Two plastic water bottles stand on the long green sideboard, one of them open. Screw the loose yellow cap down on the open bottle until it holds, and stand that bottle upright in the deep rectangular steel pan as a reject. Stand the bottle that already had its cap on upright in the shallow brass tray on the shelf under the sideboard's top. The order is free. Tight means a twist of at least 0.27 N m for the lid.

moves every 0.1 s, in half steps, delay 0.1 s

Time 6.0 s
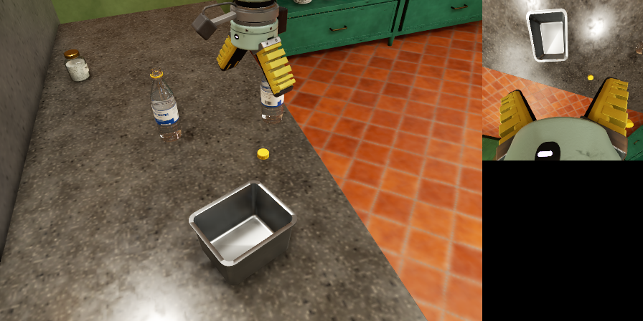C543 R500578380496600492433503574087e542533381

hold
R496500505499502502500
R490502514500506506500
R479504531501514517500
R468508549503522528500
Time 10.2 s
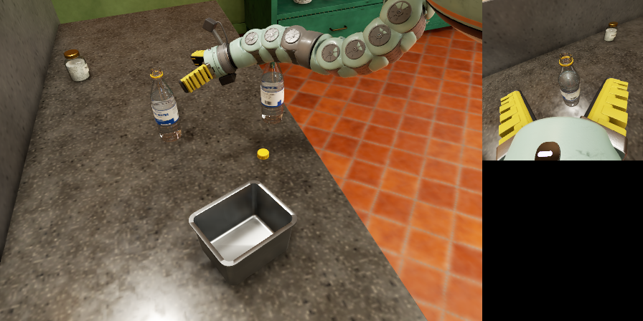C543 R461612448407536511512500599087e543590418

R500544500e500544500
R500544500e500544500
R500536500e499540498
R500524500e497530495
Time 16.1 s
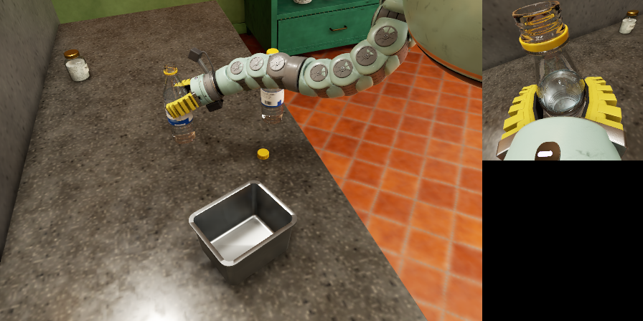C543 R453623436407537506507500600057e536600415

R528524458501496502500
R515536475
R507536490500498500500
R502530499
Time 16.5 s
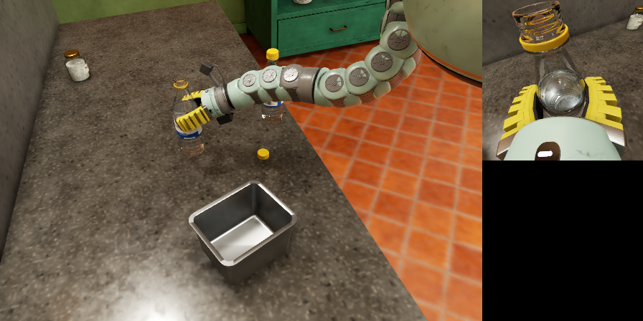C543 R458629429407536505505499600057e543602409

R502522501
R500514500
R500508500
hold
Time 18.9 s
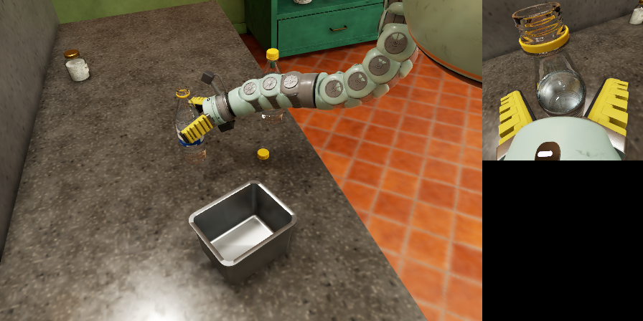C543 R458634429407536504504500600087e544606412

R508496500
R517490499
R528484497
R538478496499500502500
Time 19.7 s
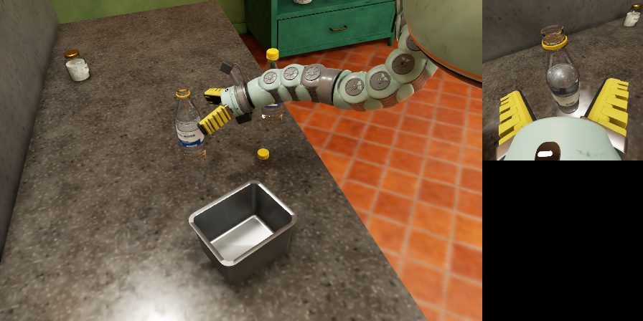C543 R471627429407536504504500600087e553603405

R535498487528488483500
R514520479543478473500e504490493
R496538478553472467500
R495548480554468461500
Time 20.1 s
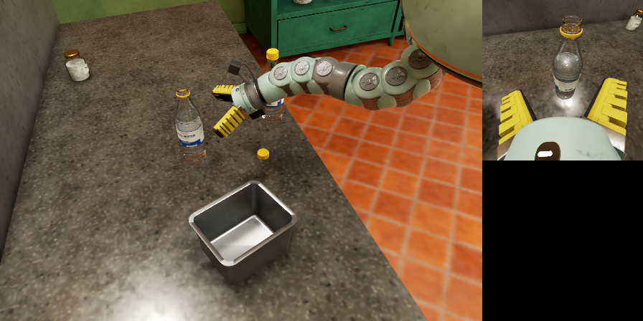C543 R477627426412548503493479598083e557599401

R514544481552464456500
R548532484546464455500
R583514492537468456500e534492497
R600504499533466457500
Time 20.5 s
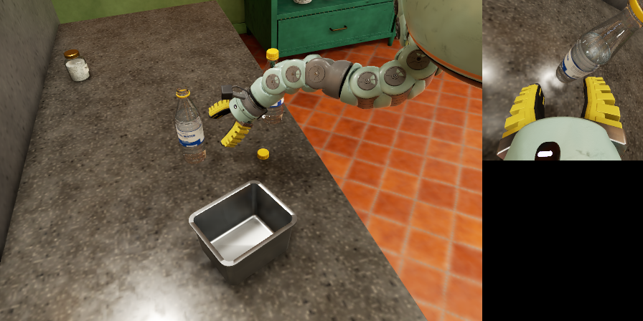C543 R482635422429570504460455580053e555597400

R591502503534458460500
R569506507536448462500
R552512508534440466500
R543514510532436467500
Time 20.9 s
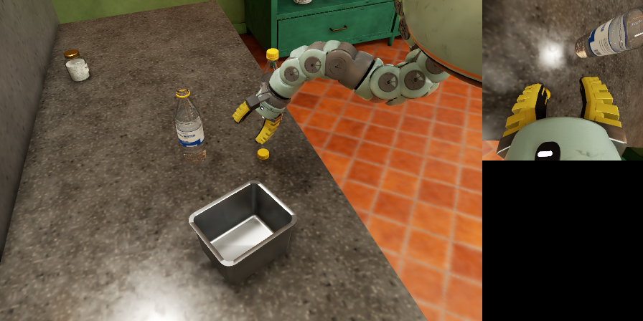C543 R499635423448586505428454551049e563598404

R535516510527434470500
R527514508522436473500
R521514508519442476500
R515510506514452481500
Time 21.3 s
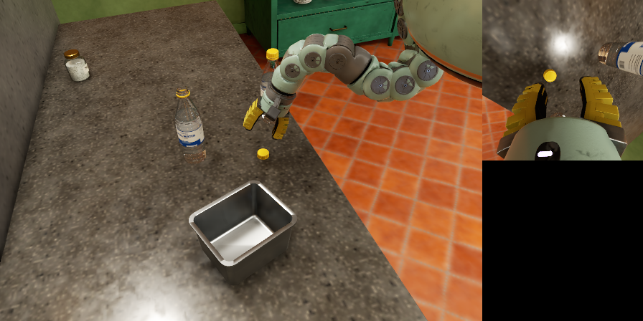C543 R506638425464593502407464505049e562602413

R511508505508468488500
R505504504504482493500
R502502501501492496500
R500500500
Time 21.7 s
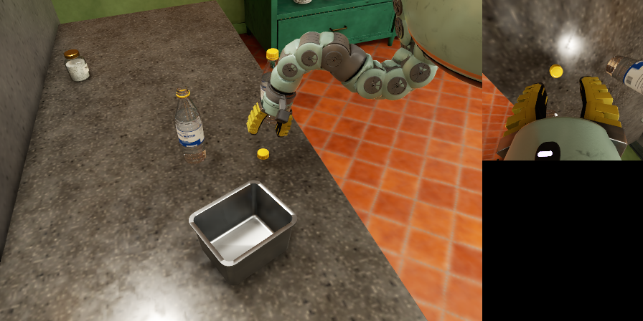C543 R508640426472596501405472484049e560603417

hold
R502502501500500500500
hold
R498506499501500496500
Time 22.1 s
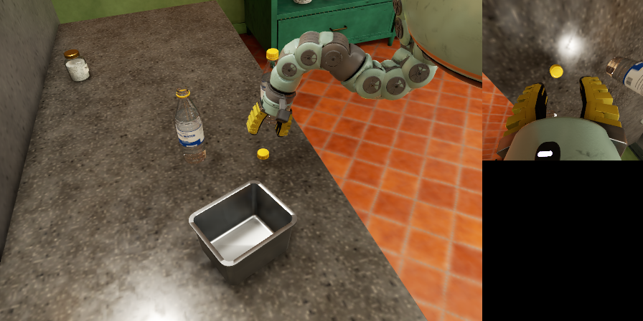C543 R508640426472596500405472484049e560602417

R498512499500500492500
R494524500500500485500
R493538504500500477500
R490548506500500471500
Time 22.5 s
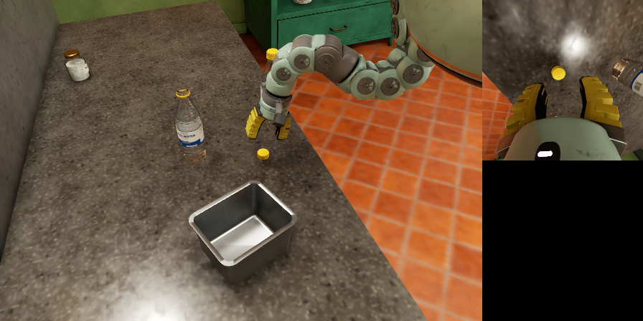C543 R507643426479598500404479483049e557603417

R490554506498500468500
R495552505499500475500
R495544503500500485500
R500534500
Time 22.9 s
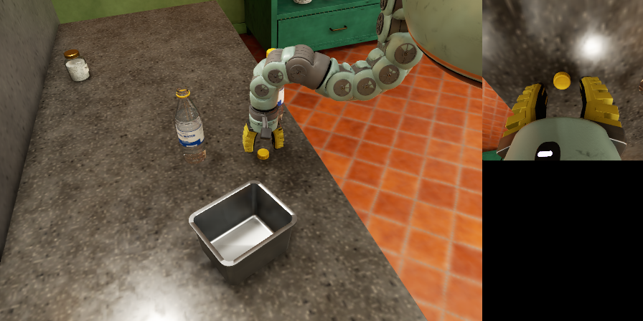C543 R505653427497600500401497483049e546604419

R501526498
R500518500
R500512500500500500500
hold
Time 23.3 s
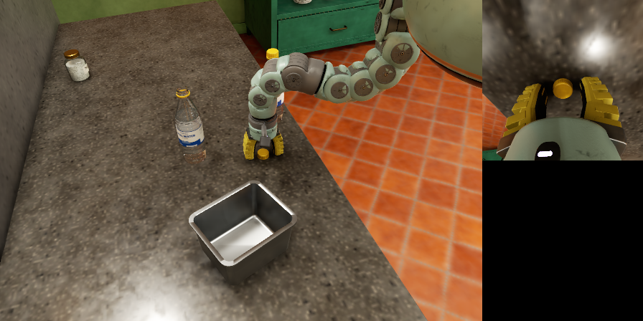C543 R505659427500600500401500483049e545606419

hold
R500500500500500500460
R500500500500500500460
R500500500500500500460
hold
R500500500
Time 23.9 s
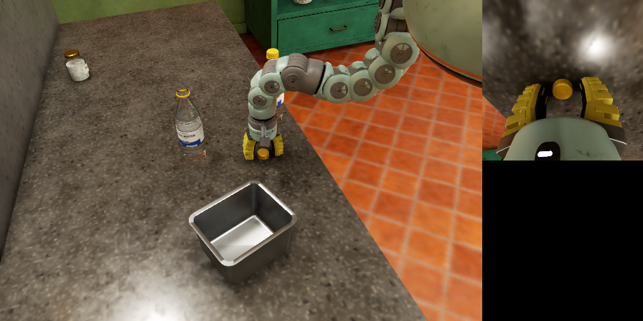C543 R505660427500600500401500483049e545606419

R500500500500500500460
R500500500500500500460
R500500500
hold
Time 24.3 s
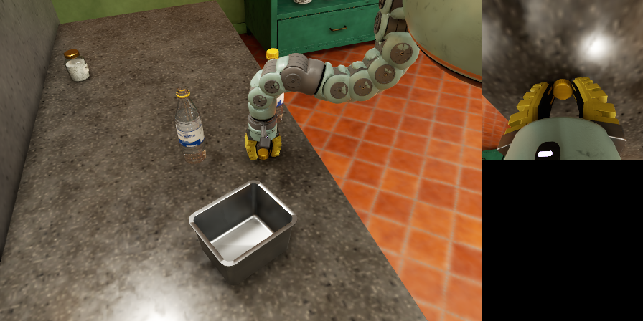C543 R505660427500600500401500483028e545606419

hold
hold
hold
hold
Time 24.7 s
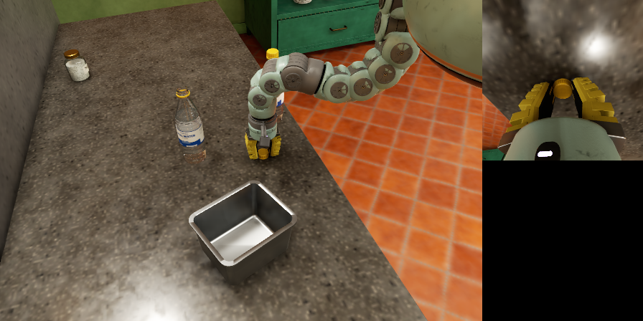C543 R505659427500600500401500483026e545606419

hold
R500498500
R500490500
R500472500
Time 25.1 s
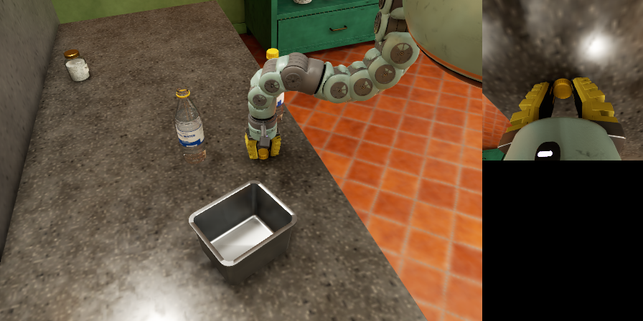C543 R505659427500600500401500483026e545606419

R498460499500496500500
R494458498503486497500
R490462499504476495500e476480483
R489462501506472493500e468470460
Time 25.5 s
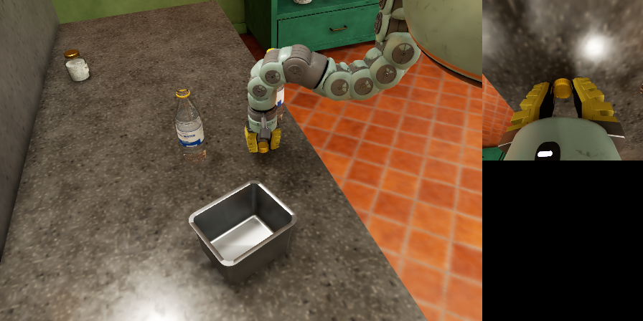C543 R505652427500600501402500480025e544604419

R492464500505468491500e466464451
R487468501508452486500e459464460
R481474503509438482500e454466471
R476476504510430480500e452468478
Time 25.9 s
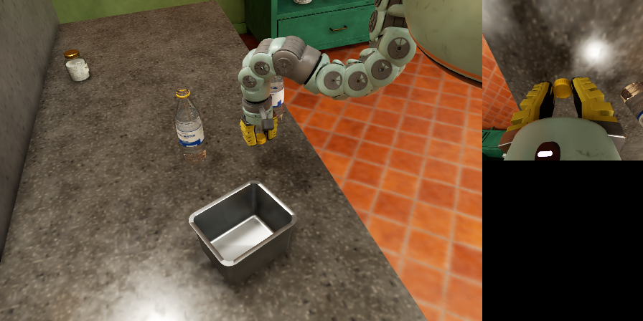C543 R503645427506600505410507457025e537597411

R479478502506428477500e457470484
R479478502505430474500e455470490
R479480502503432474500e458468493
R481480503501440475500e464468496
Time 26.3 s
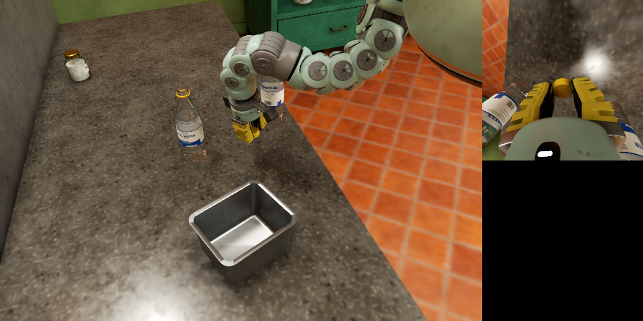C543 R499641427516597516444522420025e528591407

R485484502500450479500e471472500
R489490501500466485500e482480499
R494494500498478491500e489484503
R498498499
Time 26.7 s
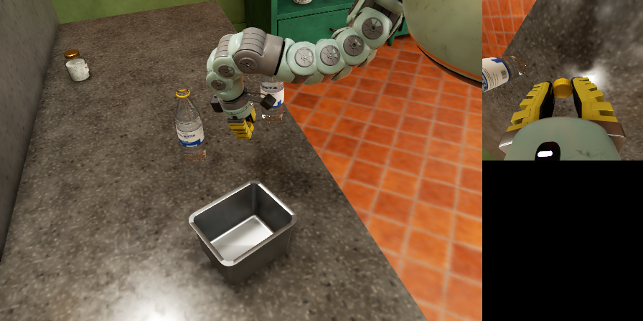C543 R495638428523594523479528406025e522586407

hold
hold
R500500500
hold
R500494500
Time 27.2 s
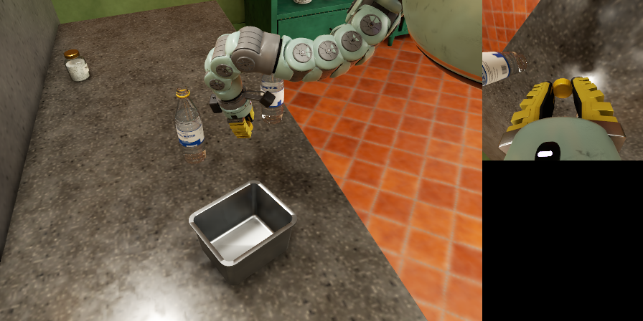C543 R495637428524594524483528406025e521584407

R500480500e501482498
R500464500e500466500
R498452499e500452500
R500454500e500452500
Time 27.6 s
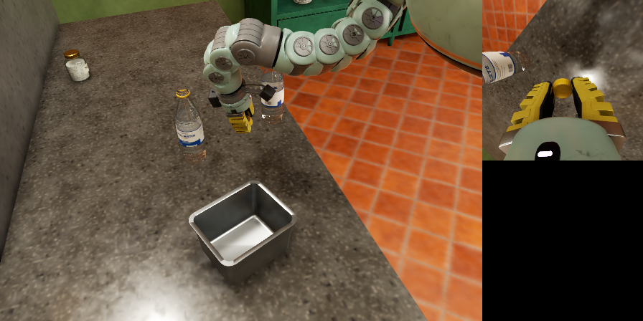C543 R495632428524594524483528405025e521581407

R500462500e499458502
R501480502
hold
hold
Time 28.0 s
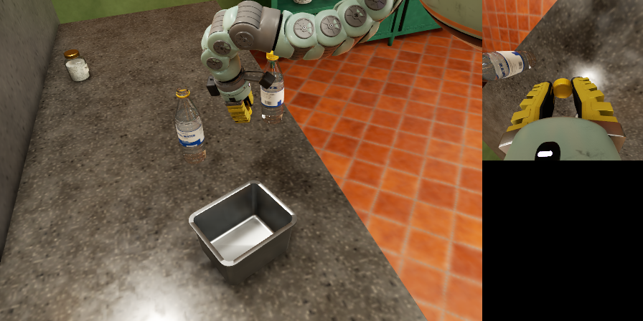C543 R495626428524594524483528406025e521573407

hold
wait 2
R498498493502492499500
R493494488502482499500
R486488475504466499500
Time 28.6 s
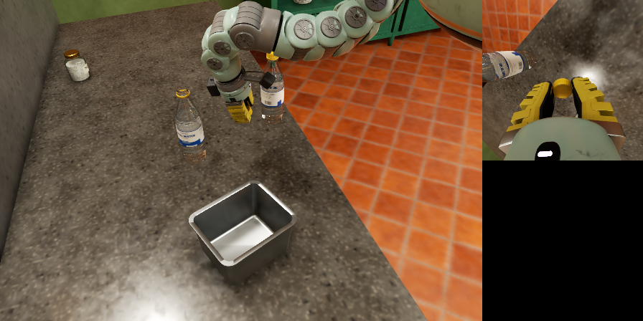C543 R495626428524594524485529405025e521573407

R481482465507452498500
R476476454511438497500
R473472449514430494500
R470470450516426488500
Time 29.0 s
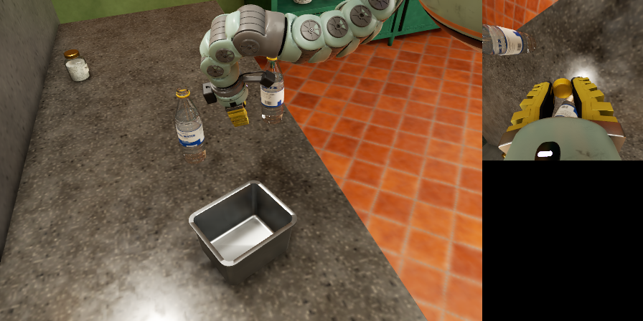C543 R491622421516592535515533407025e523571400

R467470453517426484500
R467470462514426481500
R467470470510428478500e492480485
R464468480503430474500e485480494
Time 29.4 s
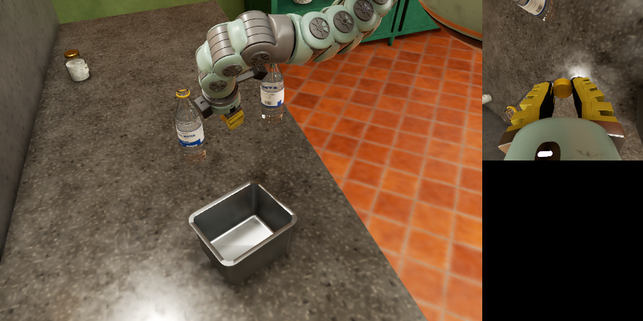C543 R485617412503587550562537431025e523567393

R462468487500430471500e481480501
R463470500495430467500e480480511
R461468512488430468500e475476524
R460466524480432469500e469474537
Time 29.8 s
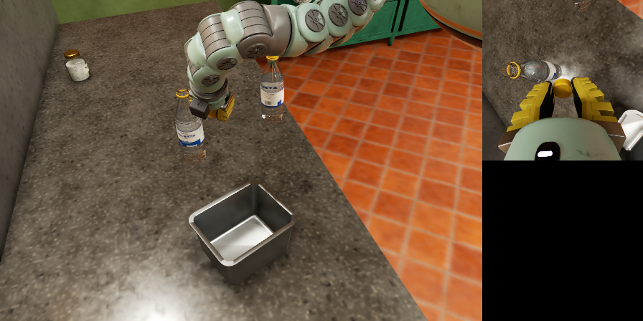C543 R478610409495587549593522471025e519563393

R461470535473434470500e466472555
R462470546466436474500
R460470553461438477500
R464474554459446482500
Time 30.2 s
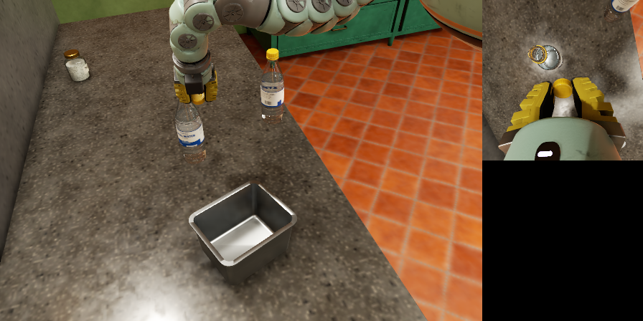C543 R469604415494595530599501514025e512557404

R472478548463454485500
R482484536469468491500
R489490524481480495500e480478565
R493496509490492497500
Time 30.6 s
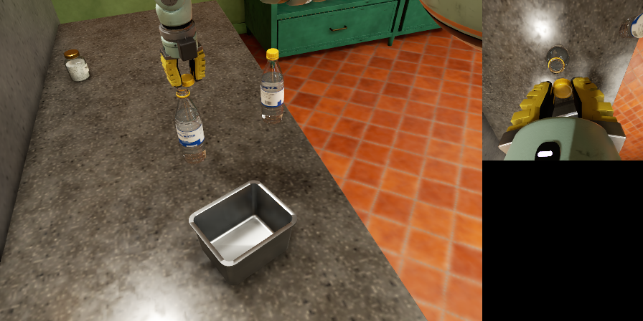C543 R463599425499600505589499546025e504551424

R499498504496498499500
R501500498
hold
hold
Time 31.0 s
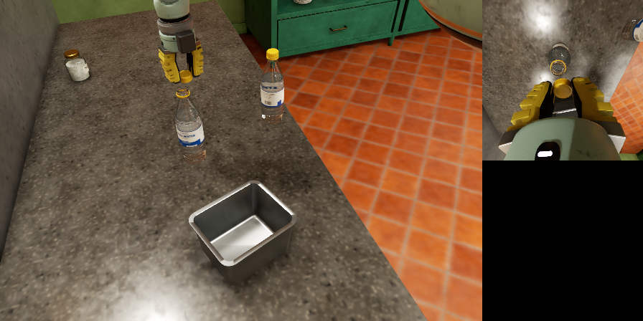C543 R463598426500600500587501549025e503549429

R497504503
R492510506e494494513
R486520513e487492523
R483528516e484488529
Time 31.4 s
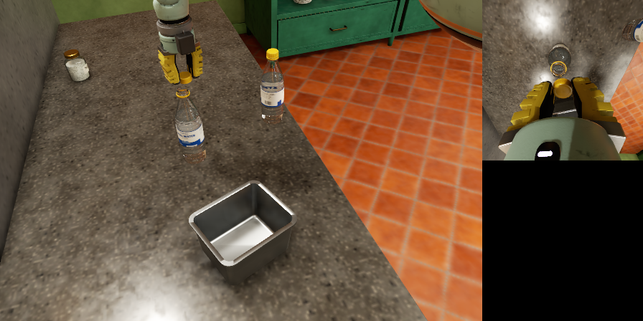C543 R462600426500600500587500549025e502549430

R487530511e485492523
R492524506e492494514
R498522501
R498518501
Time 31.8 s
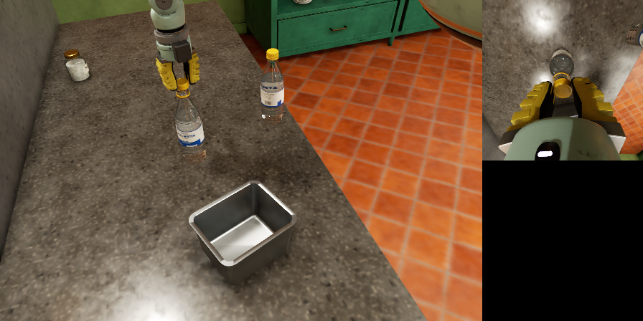C543 R459605429500600500587500549025e499547434

R500514500
R500508500500506500500
R499504502500544500500
R502504501500586500500e505518491
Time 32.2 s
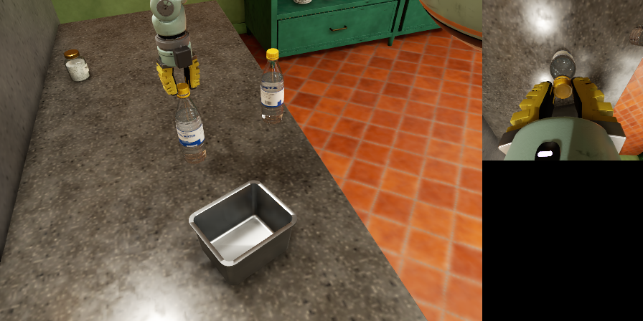C543 R459608429500600500588501548026e499548434

R504504499500610500500e504512495
R504506499500614500500e501506498
R502506499500616500500e502500501
R503506497500616500500e501502498
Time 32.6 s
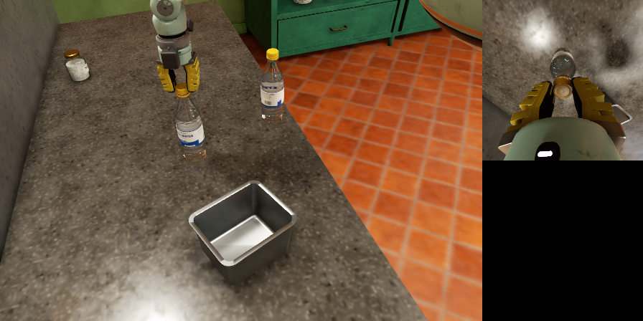C543 R459608429499600500599501484026e500550433

R505504497500616500500e501504498
R505504497500616500500e501504498
R503506497500616500500e501502498
R501506496500616500500e496500499
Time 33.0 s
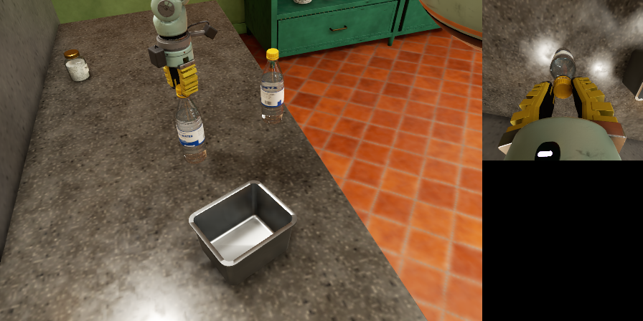C543 R460608429499600500557501418026e500550433

R501506496500616500500e499502498
R501506496498616501500e501508498
R501506496498616501500e500506500
R501506496499616502500e499506498
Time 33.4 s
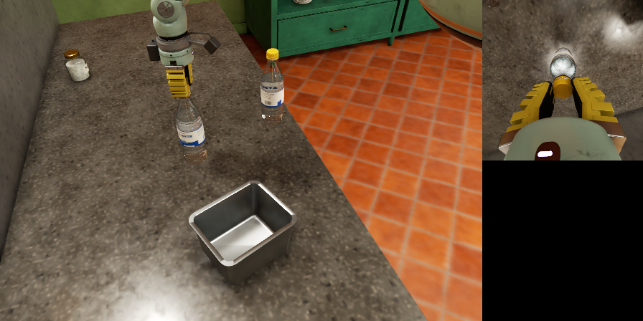C543 R460608428500600500482500402026e500550433

R499506498500616500500e497504497
R499506498500616500500e497506495
R499506498500614500500e499502498
R501506498499614502500e500504500
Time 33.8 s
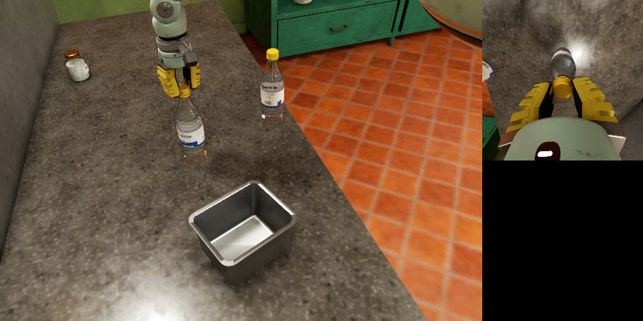C543 R460608428500600500417500445026e500551432

R498506499499616502500e501506498
R498506499499610502526e498504499
R498506499500572500500
R502506501500530500500
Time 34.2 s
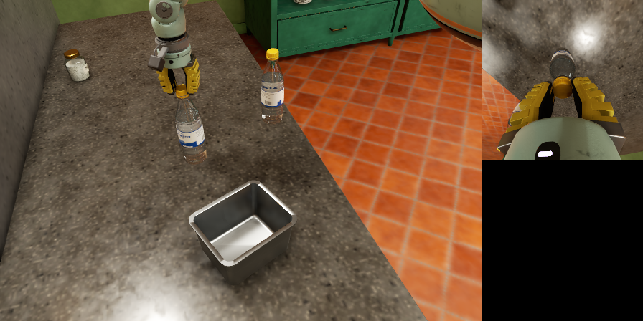C543 R459608428500600500402500519026e500551432

hold
R501502498
hold
hold
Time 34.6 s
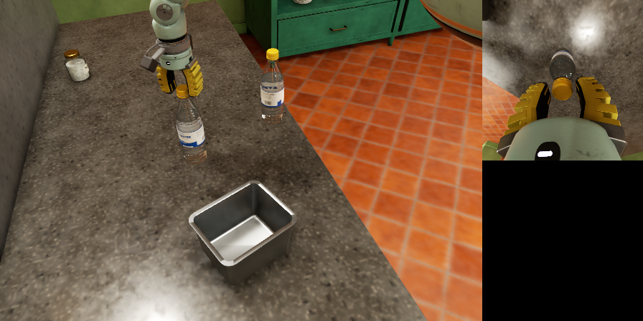C543 R459609428500600500405500532045e500552432

hold
R500500500500494500500
R499502502500466500500
R499502504500436500500
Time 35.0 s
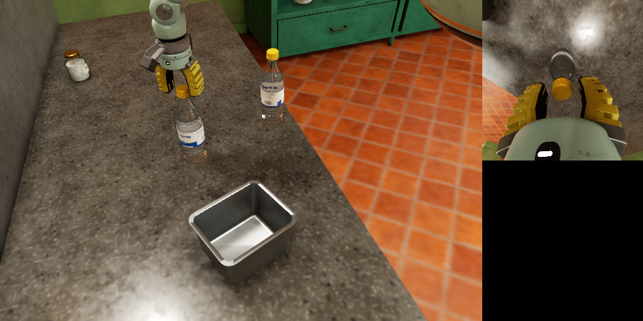C543 R459609428500600500405500531048e500551432

R498502506500418500500
R501504504500412500500
R500502500500412500500
R501504498500418500500
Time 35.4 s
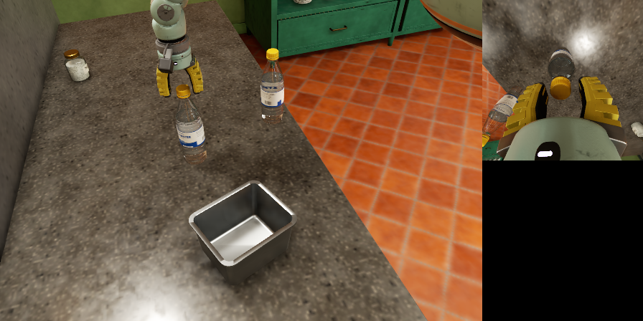C543 R459610428500600500402500480048e498546435

R500502500500446500500
hold
hold
hold
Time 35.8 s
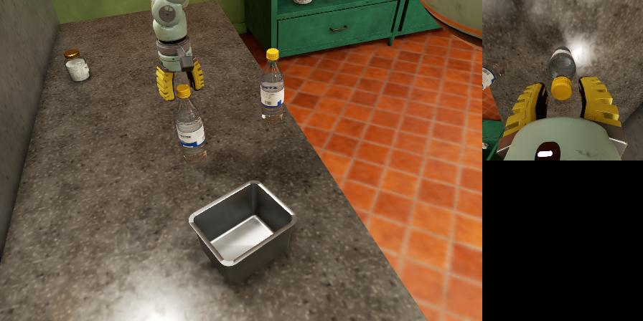C543 R459610428499600500417500444048e497544435

R501500498
R503498497500500500460
R503498497500500500460
R500500500500500500460
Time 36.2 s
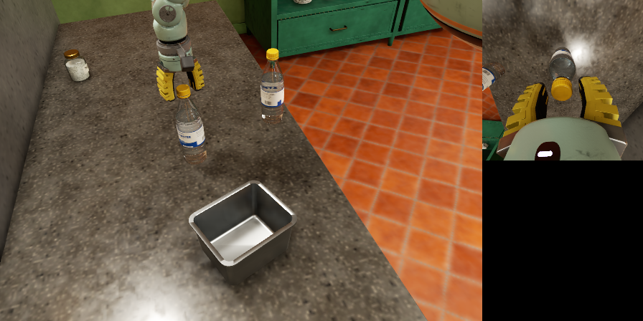C543 R459610428499600500417500444048e498543435

hold
R500500500500500500460
R500500500500500500461
R500500500
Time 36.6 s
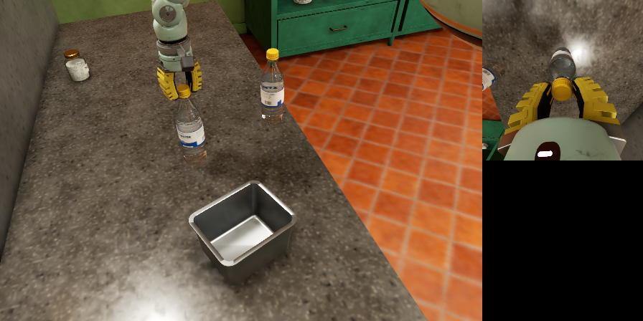C543 R459610428499600500417500444028e498543435

hold
R502502501500502500500
R502506501500514500500
R504508499501532498500
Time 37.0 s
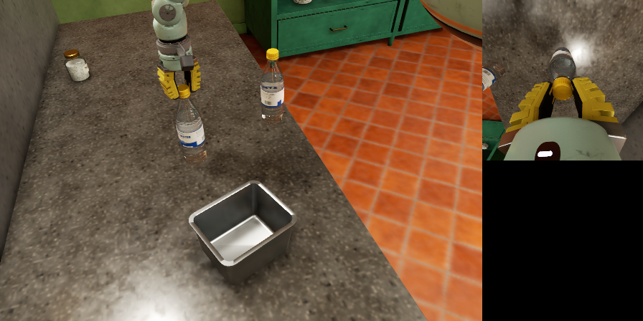C543 R459610428499600500417499445026e498543435

R504512499501552498500
R506514500500570500500
R506516500500590500500
R507516498500600500500
